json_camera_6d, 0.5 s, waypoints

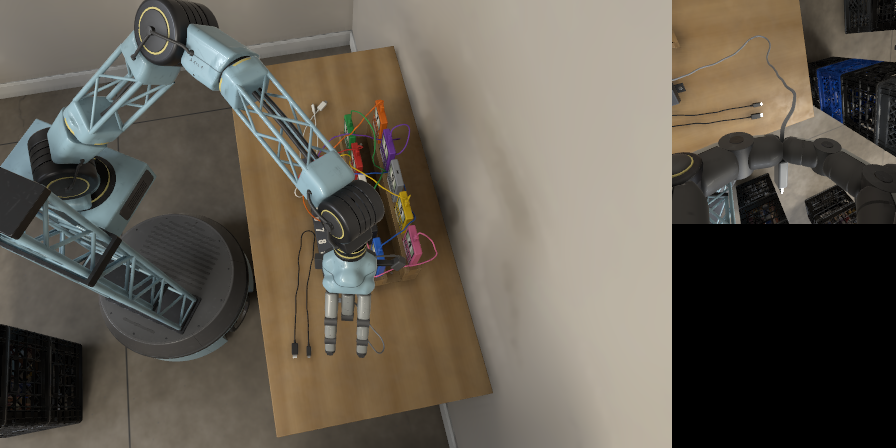R 26 161 1011, 1 65 76, -7 75 -65, 0, tips 0 -13 158, 30 105 172, 0 7 160, -30 104 171. Base. Camera 1420, 0 -35 -94
{"arm": {"position": [0.026, 0.161, 1.011], "rotation": [0.998, 0.047, -0.049, -0.067, 0.755, -0.652], "gripper": 0.000, "thumb": [0.000, -0.013, 0.158], "index": [0.030, 0.105, 0.172], "middle": [0.000, 0.007, 0.160], "ring": [-0.030, 0.104, 0.171]}, "base": [0.000, 0.000, 0.000]}

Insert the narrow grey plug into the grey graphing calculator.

{"arm": {"position": [0.026, 0.161, 1.011], "rotation": [0.998, 0.047, -0.049, -0.067, 0.755, -0.652], "gripper": 0.000, "thumb": [0.000, -0.009, 0.156], "index": [0.030, 0.104, 0.172], "middle": [0.000, 0.003, 0.158], "ring": [-0.030, 0.104, 0.171]}, "base": [0.000, 0.000, 0.000]}
